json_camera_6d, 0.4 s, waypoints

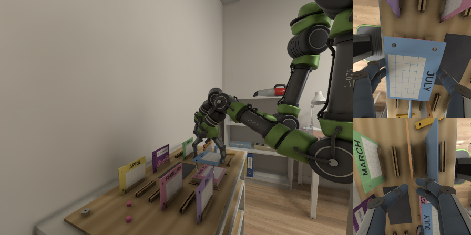R 144 116 852, 10 97 23, 88 2 -48, 15, tips 0 -16 146, 12 16 146, -12 15 146. L 135 169 687, 4 99 11, -88 -2 48, 99, tips 0 58 146, 12 -58 147, -12 -59 147. Base. Camera 357, -3 -99 -11
{"right": {"position": [0.144, 0.116, 0.852], "rotation": [0.469, -0.250, 0.847, 0.877, 0.024, -0.479], "gripper": 0.015, "thumb": [0.000, -0.016, 0.146], "index": [0.012, 0.016, 0.146], "middle": [-0.012, 0.015, 0.146]}, "left": {"position": [0.135, 0.169, 0.687], "rotation": [-0.474, 0.116, -0.873, -0.879, -0.020, 0.476], "gripper": 0.099, "thumb": [0.000, 0.058, 0.146], "index": [0.012, -0.058, 0.147], "middle": [-0.012, -0.059, 0.147]}, "base": [0.000, 0.000, 0.000]}

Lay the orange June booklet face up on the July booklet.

{"right": {"position": [0.144, 0.116, 0.852], "rotation": [0.469, -0.250, 0.847, 0.877, 0.024, -0.479], "gripper": 0.015, "thumb": [0.000, -0.016, 0.145], "index": [0.012, 0.015, 0.146], "middle": [-0.012, 0.015, 0.146]}, "left": {"position": [0.135, 0.179, 0.689], "rotation": [-0.474, 0.116, -0.873, -0.880, -0.019, 0.475], "gripper": 0.085, "thumb": [0.000, 0.040, 0.147], "index": [0.012, -0.044, 0.148], "middle": [-0.012, -0.043, 0.148]}, "base": [0.000, 0.000, 0.000]}
